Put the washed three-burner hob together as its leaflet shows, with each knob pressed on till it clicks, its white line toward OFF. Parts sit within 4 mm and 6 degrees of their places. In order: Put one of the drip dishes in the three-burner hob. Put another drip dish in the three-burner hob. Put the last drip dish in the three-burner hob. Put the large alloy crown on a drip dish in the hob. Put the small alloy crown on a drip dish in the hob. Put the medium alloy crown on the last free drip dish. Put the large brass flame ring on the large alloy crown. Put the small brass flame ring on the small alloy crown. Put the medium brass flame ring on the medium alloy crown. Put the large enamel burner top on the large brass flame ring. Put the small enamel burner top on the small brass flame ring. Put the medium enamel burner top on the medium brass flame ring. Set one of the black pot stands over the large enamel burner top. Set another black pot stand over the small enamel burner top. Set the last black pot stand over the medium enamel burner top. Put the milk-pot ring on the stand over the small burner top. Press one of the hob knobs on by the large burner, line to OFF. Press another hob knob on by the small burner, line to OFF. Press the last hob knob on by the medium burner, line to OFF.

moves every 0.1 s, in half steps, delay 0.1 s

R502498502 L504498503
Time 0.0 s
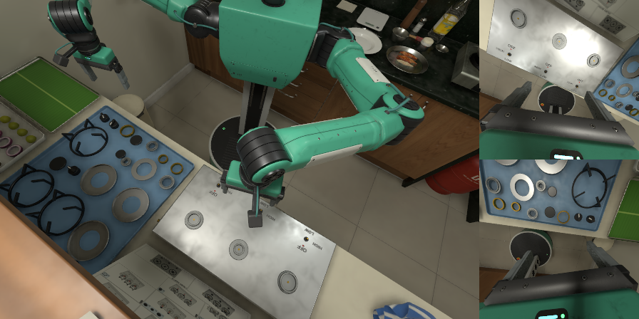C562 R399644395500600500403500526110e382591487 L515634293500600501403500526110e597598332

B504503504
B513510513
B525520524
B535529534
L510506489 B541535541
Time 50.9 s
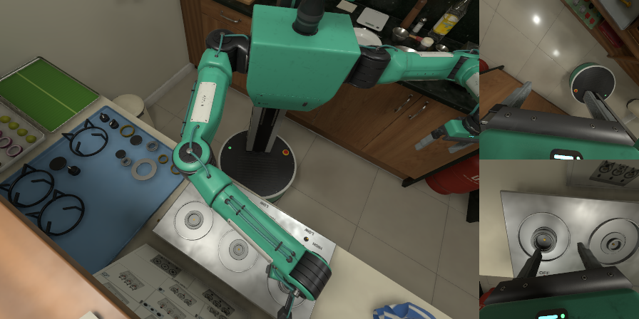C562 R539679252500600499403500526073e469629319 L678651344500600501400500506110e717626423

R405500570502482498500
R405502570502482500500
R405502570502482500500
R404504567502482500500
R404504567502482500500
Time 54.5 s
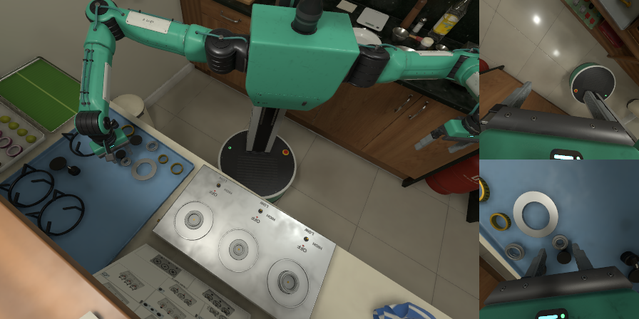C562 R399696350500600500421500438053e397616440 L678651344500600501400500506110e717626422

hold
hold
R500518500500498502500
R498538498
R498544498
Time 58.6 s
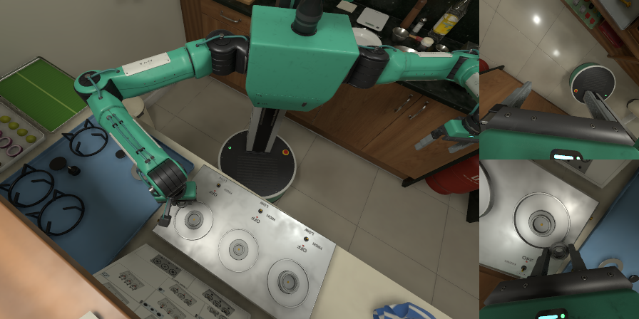C562 R470679298500600501400500496038e406629366 L678651344500600501400500506110e717626422

R587498439498522500500
R587498439498522500500
R585498439498522500500
R585498441498522500500e571502425
R585498441498522500500e575496429
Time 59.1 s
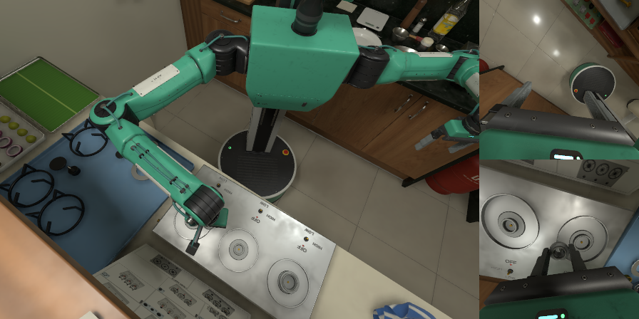C562 R493679282500600501401500516038e424631344 L678651344500600501400500506110e717626422

R583500441498520500500
R574500447498518500500
R562498456498516500500
R544496469498512500500
R528498480498508500500
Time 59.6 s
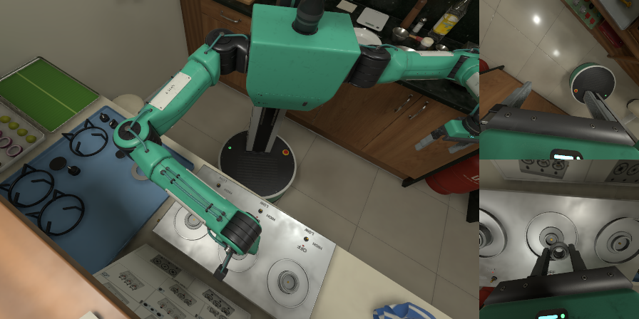C562 R511680269500600501405500532038e442631330 L678651344500600501400500506110e717626423

R512498490
hold
hold
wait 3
R495498503
hold
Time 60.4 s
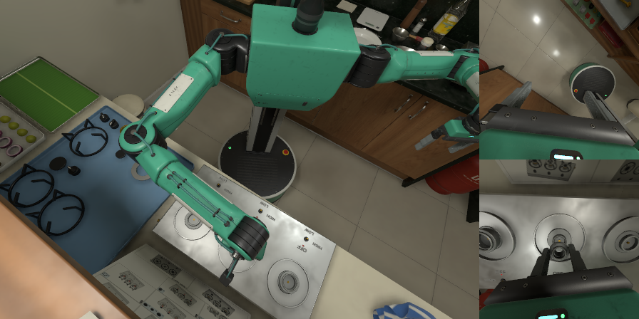C562 R513680267500600500406500533038e443631329 L678651344500600501400500506110e717626423

hold
hold
R498518502502502500500
R498534500
R498534500
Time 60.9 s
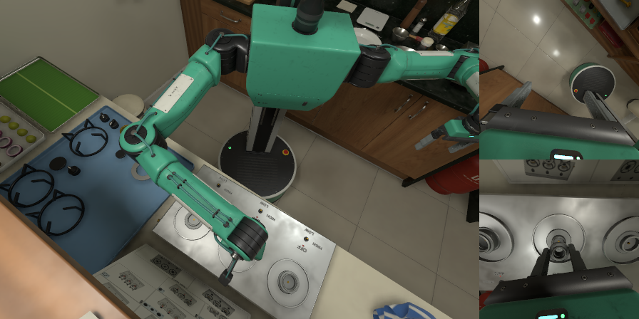C562 R513683267500600501406500534038e444632329 L678651344500600501400500506110e717626423

R500522500
R500514502
R497512504
R497512504e500502500
R498510502e502500498
